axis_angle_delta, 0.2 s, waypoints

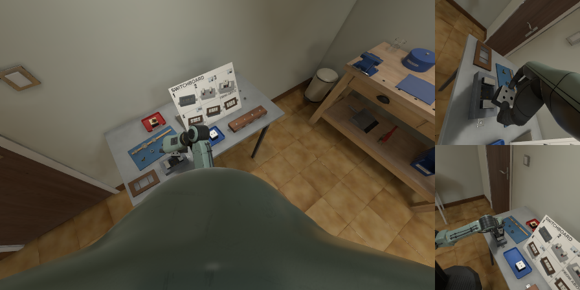R 489 205 116, 26 10 -96, -5 99 9, 23, tips 22 27 130, 22 84 131, 8 54 76, -13 52 67. Base. Camera 96 -2 875, 49 -2 -87, -3 -100 0

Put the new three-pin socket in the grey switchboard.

position: -1.0 1.2 -1.0; rotation: -0.38 0.16 0.91 14.3; gripper: 0.8; thumb: 0.1 1.6 -0.6; index: 0.2 -1.6 -0.6; middle: 0.0 -0.1 0.1; ring: 0.0 0.0 0.0
base: 0.0 0.0 0.0
